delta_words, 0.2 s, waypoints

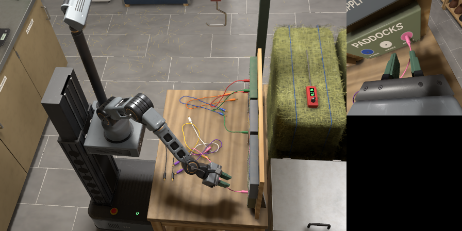R 70 1671 885, 83 53 -18, -27 9 -96, 27. Base. Camera 1812, -8 79 60, 99 10 0

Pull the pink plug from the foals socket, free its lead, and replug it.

R right 17 down 10 near 20 tipnear 4 ccw 7 tipright 1 B500500500
